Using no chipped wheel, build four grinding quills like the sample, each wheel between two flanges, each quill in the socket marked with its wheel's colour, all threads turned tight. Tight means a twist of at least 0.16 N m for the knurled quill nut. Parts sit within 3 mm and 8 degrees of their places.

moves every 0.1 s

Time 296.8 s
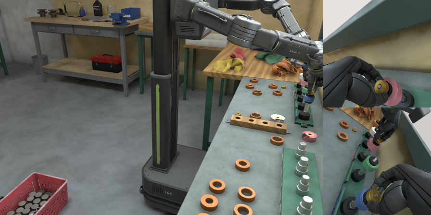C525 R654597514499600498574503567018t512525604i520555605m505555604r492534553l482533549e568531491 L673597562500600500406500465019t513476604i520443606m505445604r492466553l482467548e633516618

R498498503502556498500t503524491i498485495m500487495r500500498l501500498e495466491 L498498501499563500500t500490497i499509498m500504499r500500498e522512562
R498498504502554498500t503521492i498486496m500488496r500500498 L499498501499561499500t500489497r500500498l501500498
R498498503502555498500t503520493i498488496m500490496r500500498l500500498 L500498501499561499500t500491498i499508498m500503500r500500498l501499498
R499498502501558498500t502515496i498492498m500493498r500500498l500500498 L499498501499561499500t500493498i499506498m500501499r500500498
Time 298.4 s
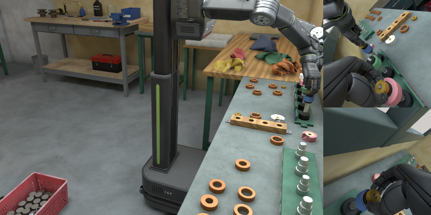C525 R654597515500600500494500400019t512523604i520554605m505555605r491536547l482535543e592516517 L674597562500600500539500592019t513476604i520444606m505446605r491465549l482466545e637536636

Rt502514496i498492497m500493497 Lr500500501l500500501
Ri498492497 Lt501493499i499506499m500501500r500500501l501500501
Rt502512497i499493498m500494498 Lt501494499
Rt501506499i500497499m500497499 Lt500497499i500503499m500501499l500500499
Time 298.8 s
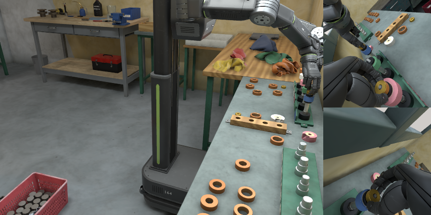C525 R654597515500600500492500400019t512523604i520554605m506555605r491536547l482535543e593516518 L673597562500600500541500591020t513477605i520444606m505445605r491465550l482466545e637536636

R499498501500498500500t500499500i501500500m500501500 L498498501500499500500t500501500i500499500m501500500r500500499
R499498501500489500500i500501500m500501500 L498498501500490500500m500499500
R499498501500475500500t500498500i500502500m500502500 L498498501500477500500t500502500i500498500m500498500
R498498500500459500500t500498500i499502500m500502500e487485478 L498498501500461500500t500502500i500498500m500497500
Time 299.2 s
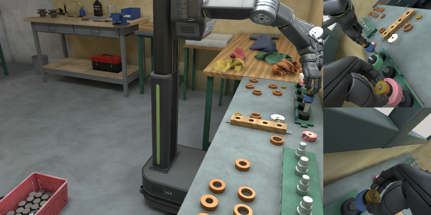C525 R654597515500600500507500400023t512521604i521556605m506557605r491536547l482535543e592515516 L673597562500600500528499596024t512479605i520442606m505444605r491465549l482466544e637536639

R498499501500446500500t500497500i500503500m500503500e477488466 L498499501500449499500t500503500i500496500m500496500
R497500501500438500500t500496500i500503500m500504500e467500455 L498498500499444500500t500504499i500495499m500495500r500500502l500501502
R497500501500436500500t500498500i500503500r500499501l500500501e461511451 L496499500498444500500t500503500i500497499r500500503l501502503e506465512
R498499500501436500500r500499502l500499502e459514454 L495499500498445501500i500499499r500500503l501501504e503477504
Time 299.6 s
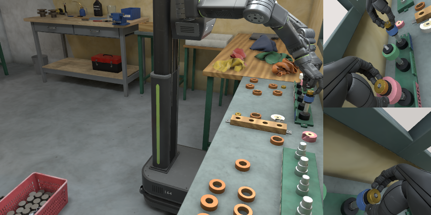C525 R654597516499600499566500425030t512518604i520560605m506561605r491535547l482535543e583513504 L674597562501600502470498595032t512483604i520438605m505439605r492465551l482467546e640527647

R498499499501435500500i500502500r500499503l500499503e461512461 L495498499498443501500r500500503
R499498499500434499500t501499500 L498498499498440500500i500501500l500500502
R498499500500435499500i500501500r500499505l500499502e474507478 L500497499498436499500
R498499500500438499500e482502487 L501497499498433498500r500500501l500500502
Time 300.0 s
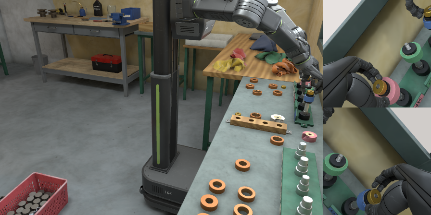C525 R653597516498600499599502486031t512517604i520561605m506562605r491534552l481533546e572515493 L672597562498600501419498558032t512483605i520438605m505438605r492465554l482467549e640525646

R499499499501445499500l501500501e488510491 L501497499498432498500e493509460
R501498498501451498500r500500502l501500501 L500498500499433499500r500501501e491501448
R502498499501452498500r500500502l501500501e490542495 L499500500500437499500e487492443
R502498500501450498500l500500501 L499499501501442499500e484486441
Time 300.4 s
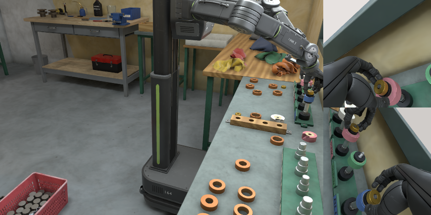C525 R654597515498600498592502540031t513517604i520561605m506562605r491534555l482533547e568520490 L673597562499600499400499492032t512483605i520439605m505438605r492466555l482467550e638526633

R499498500501444499500l500500501 L499499501502442500500r500501501e477484437
R498499500502437499500l500500501 L499500502502440500500e469486430
R498498503502443499500l500500501 L499498501501447500500e467490435
R499498504503460498500l500500501 L499496500500464499500
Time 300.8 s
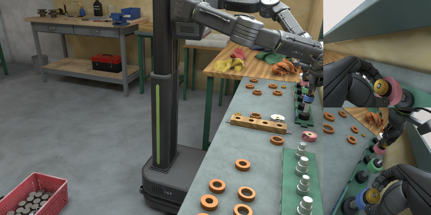C525 R654597514499600499552501586032t513517604i520561605m506562605r491534555l482533549e572532494 L673598562500600500422500437032t512483605i520439605m505438605r492466555l482467550e631521613

Rl500500501
hold
Rl501500501 L498498502500497500500
hold
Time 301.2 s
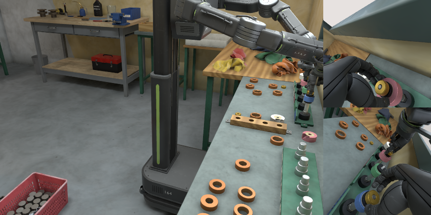C525 R654597515500600500541499591032t513517604i520561605m506562605r491534555l482533550e575534498 L673597561501600500430500429032t512483605i520439605m505438605r492466556l482467550e628520608

hold
hold
hold
Rt500502500i500498500m500497500 Lt500496500i500502500m500502500
R499499501499501500500t500505500i500495500m500495500 L499499502500501500500t500494500i500505500m500505500
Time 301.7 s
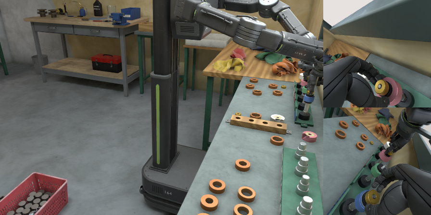C525 R654597515500600500541500591030t513518604i520560605m506560605r491534555l482533550e575534498 L673597561500600500430500429030t512482605i520440605m505439605r492466556l482467550e628520608

Rm500495500
Rt500504500i499495500m500495500 L500499501t500495500i500505500m500505500
Rt500504500i499495500m500495500 L500499501500501500500t500495500i500503500m500505500
R499499502500503500500t500505499i499498500m500497499 L499499501500504500500t500499500i500501500m500502500
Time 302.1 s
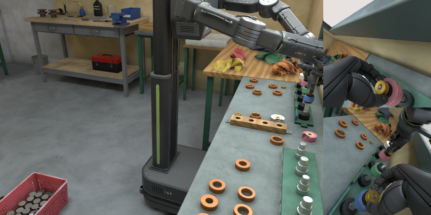C525 R654597515500600500542500591021t513521605i520555605m506555606r491534555l482533550e575533498 L673597561500600500429500430021t512477605i520443606m505445605r492466556l482467550e628520608

R499499502500515500500t502519494i499492497m499492496r500501498l500500499 L499499502500516500500t502486496i499507498m500504498r500500499l500500499e509497514
R499499501499529500500t503531487i498487495m499486493r500500497l500500498 L499499502499530500500t503474489i498513495m499510495r500500497l501500498
R499499501499545500500t504534484i498484494m499484492 L499498501499547500500t503476491i498513496m499509496
R498499501499556500500i498483493m499483492r500500498l501500498 L499498501499559500500t502480492m500508497l501500498e526493552
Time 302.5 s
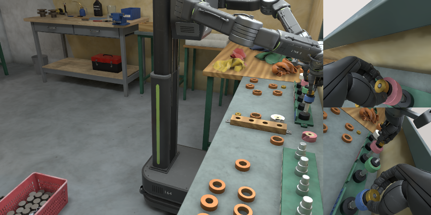C525 R654597515499600498569502572017t512524604i520554605m505555605r491534553l482533548e571532493 L673597561500600500410500457017t513474604i520443605m504446604r492467553l483467548e631517614

R498499502500558499500t505533484r500500498l501500498e486470485 L498498501499564500500t502479492i498515496r500500498l501500498e527504561
R498499503501556498500t505531485i497484494r500500498e492472491 L499497501499564500500t503476490i498517495m500510496r500500498
R498499504502554498500t505530487i497485495m501485494r500500498l500500498 L499497501499563499500t503474488i498518494m500511495r500500498l500500498
R498498504502555498500t504527488i497486495m502487494r500500498l500500498 L499497501499562499500t503475489i498517494r500500498l500500498
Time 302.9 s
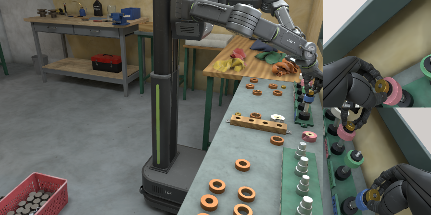C525 R654597515498600498598502520017t512525604i520554605m503554605r492534551l482533546e567523489 L673597562500600500403500525017t513474604i520443605m505447604r492467551l483467546e638517632

R499498502501558498500t504526490m502488495r500500498 L499497501499562500500t502476490i498516495m500509496r500500498
R500498502500562498500t504524491i498487496m501488495r500501498l500500498 L498498502500563500500t502478491r500500498l500500498e505499531
R501498501499566498500t504522492i498488496m500488495r500501498 L498498502499561500500t502479491i497515495m499508496r500499498
R501498501499568498500t504521492i498489496l500501499e532512526 L499497501498555499500t503480493i497514496m500507497l500499499e501511516
